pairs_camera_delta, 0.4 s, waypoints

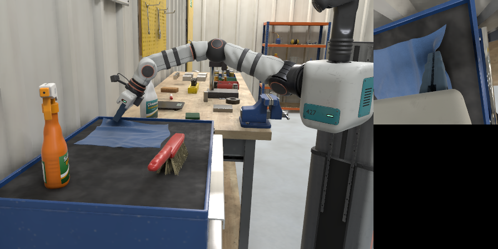R -252 -25 1198, -55 80 23, 5 -25 97, 2. Camera 1286, 1 -96 -26

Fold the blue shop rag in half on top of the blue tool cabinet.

position x=+0 y=-9 z=-9 rotation rx=-0.5 ry=+0.0 rz=-0.1 grip=-2
